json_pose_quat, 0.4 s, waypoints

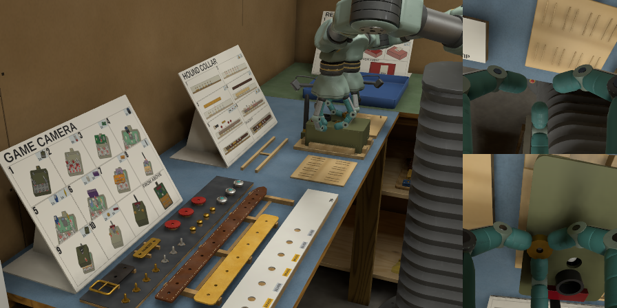R 421 -79 86, 1 0 -100, 41 91 0, 19, tips 0 -17 131, 15 9 131, -16 8 131. L 420 226 152, -1 -1 -100, 64 -77 0, 29, tips 0 23 133, 20 -11 133, -19 -11 133. Base. Camera 173 1632 663, 32 -87 -38, -94 -34 0
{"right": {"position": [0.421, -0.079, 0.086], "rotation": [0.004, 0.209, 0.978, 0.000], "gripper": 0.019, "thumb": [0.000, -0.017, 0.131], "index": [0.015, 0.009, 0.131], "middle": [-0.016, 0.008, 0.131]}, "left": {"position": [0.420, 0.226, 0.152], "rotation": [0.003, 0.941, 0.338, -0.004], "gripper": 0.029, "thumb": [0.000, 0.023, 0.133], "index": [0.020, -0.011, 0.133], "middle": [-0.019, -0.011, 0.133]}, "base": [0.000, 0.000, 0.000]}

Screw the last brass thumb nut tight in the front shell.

{"right": {"rotation": [0.004, 0.098, 0.995, 0.000], "gripper": 0.024, "thumb": [0.000, -0.021, 0.131], "index": [0.017, 0.010, 0.132], "middle": [-0.017, 0.009, 0.131]}, "left": {"rotation": [0.002, 0.941, 0.338, -0.003], "index": [0.019, -0.012, 0.132]}}
